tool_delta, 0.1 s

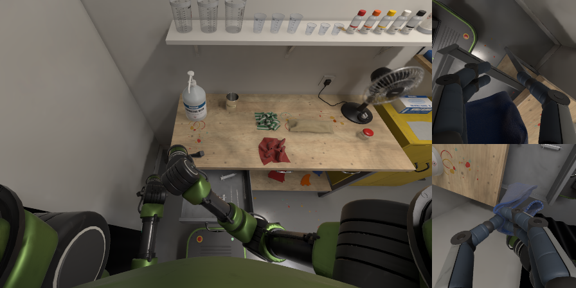R -135 602 285, -10 95 29, 30 31 -90, 0, tips 0 -10 144, 12 3 147, -12 4 147. L -278 833 250, -7 99 12, -50 -14 86, 40, tips 0 29 146, 12 -28 147, -12 -29 146. Base. Head 0 58. Camera 1815, 0 85 53, 100 0 0

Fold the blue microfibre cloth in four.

R496500506501499497500t500529481i500473484m500475485 L500500500500500500499t500500500i500500500m500500500
